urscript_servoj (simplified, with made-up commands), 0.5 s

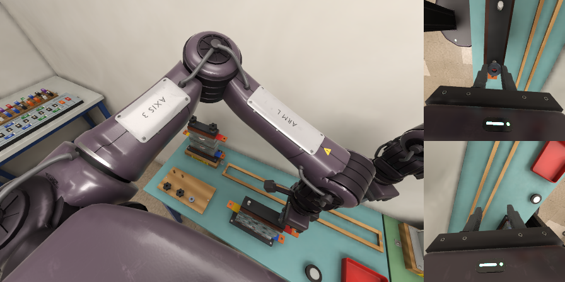R joints 112 42 -127 94 -67 15 19, 519 -261 265, 0 0 -100, -87 -50 0, 52. L joints 105 -7 -110 99 -67 11 105, 348 -97 254, 0 0 -100, 100 0 0, 27. Torso joints 874. Base. Camera 124 34 780, 56 31 -77, 48 -88 0
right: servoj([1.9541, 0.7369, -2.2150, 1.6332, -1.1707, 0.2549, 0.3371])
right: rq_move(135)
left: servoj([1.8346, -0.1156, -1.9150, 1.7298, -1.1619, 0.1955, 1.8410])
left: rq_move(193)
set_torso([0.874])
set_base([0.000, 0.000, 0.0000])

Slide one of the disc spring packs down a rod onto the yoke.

left: servoj([1.8035, -0.1224, -1.9432, 1.7189, -1.1430, 0.1659, 1.8339])
left: rq_move(254)
set_base([0.000, 0.000, 0.0001])
